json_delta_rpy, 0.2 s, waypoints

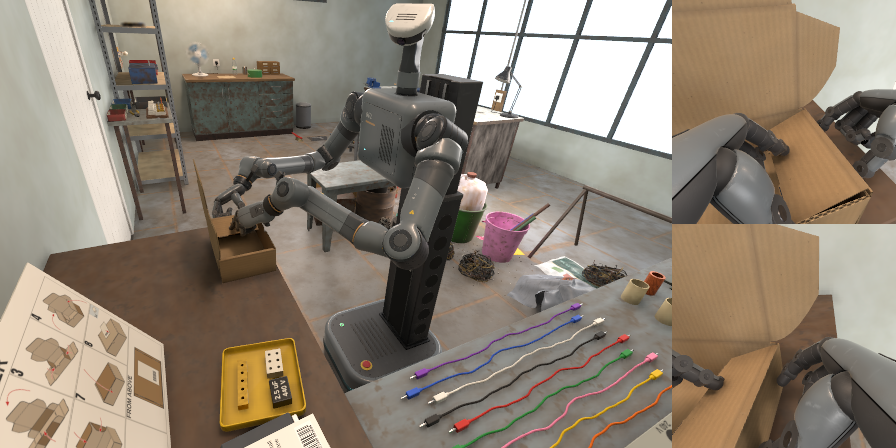R 578 -146 42, 4 67 -74, 100 -7 0, 39, tips 16 8 123, 27 84 125, 6 44 75, -13 40 66. L 535 -56 64, 1 -54 -84, -100 -1 0, 66, tips 17 13 122, 28 -95 127, 6 -44 75, -13 -40 67. Base. Camera 687 891 614, -38 -78 -49, -91 41 4

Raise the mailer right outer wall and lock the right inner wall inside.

{"right": {"position": {"x": -0.6, "y": 0.7, "z": -0.2}, "grip": 0.44, "thumb": {"thumb_x": 0.0, "thumb_y": -2.0, "thumb_z": 0.0}, "index": {"index_x": 0.0, "index_y": 2.6, "index_z": 0.0}, "middle": {"middle_x": 0.0, "middle_y": 0.0, "middle_z": 0.1}, "ring": {"ring_x": 0.0, "ring_y": 0.0, "ring_z": 0.1}}, "left": {"position": {"x": -7.0, "y": -1.5, "z": -6.1}, "rotation": {"roll": 0.0, "pitch": 0.7, "yaw": 0.5}, "grip": 0.72, "thumb": {"thumb_x": 0.1, "thumb_y": 0.0, "thumb_z": 0.4}, "index": {"index_x": 1.0, "index_y": -11.0, "index_z": -4.0}, "middle": {"middle_x": 0.0, "middle_y": -0.1, "middle_z": 0.0}, "ring": {"ring_x": 0.0, "ring_y": 0.4, "ring_z": 0.0}}}
